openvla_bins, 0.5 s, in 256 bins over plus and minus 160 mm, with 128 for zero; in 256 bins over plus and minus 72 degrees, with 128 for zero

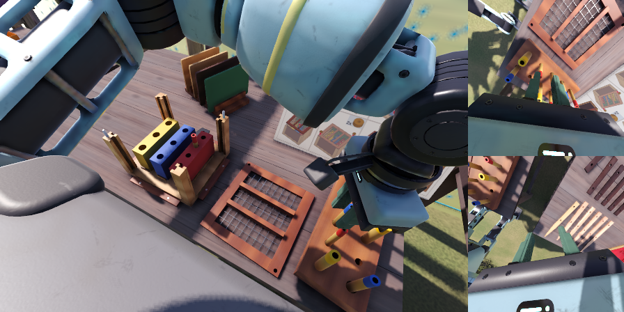R 475 90 156, 0 62 78, 96 -21 17, 48. L 174 91 331, 0 62 78, 8 -78 62, 23. Base. Head 29 52. Camera 480, 0 -62 -78

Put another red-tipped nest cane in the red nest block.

128 128 128 128 128 128 112 139 144 134 128 128 129 53 128 128 128 128 128
